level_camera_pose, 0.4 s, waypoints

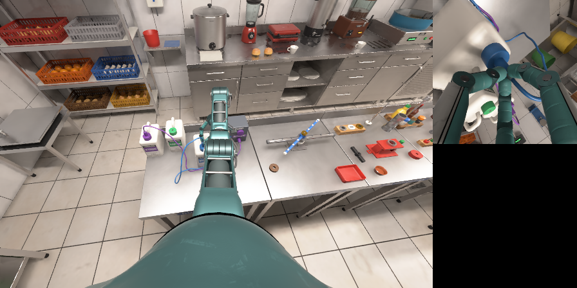R -53 621 496, -50 80 -34, -66 -60 -45, 5, tips 0 -7 151, 11 6 153, -11 7 153. Base. Camera 828, 0 79 61, 100 0 0
R487655374450580466434440455005t500500500i500500500m500500500 B500500500

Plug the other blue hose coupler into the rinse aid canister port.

R486655374450580467434440455005t500495501i499500499m501499499
